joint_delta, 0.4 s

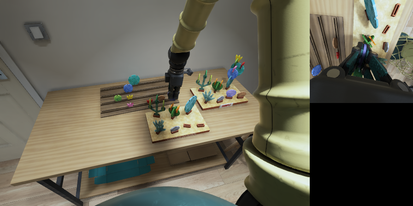R joints 147 6 -7 119 -1 -28 99, 641 -309 175, 1 1 -100, -96 29 -1, 4. Torso joints 650. Base. Camera 126 -28 701, 66 -23 -71, -33 -94 0

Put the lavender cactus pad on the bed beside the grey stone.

R557525438594487541499496 B500500500
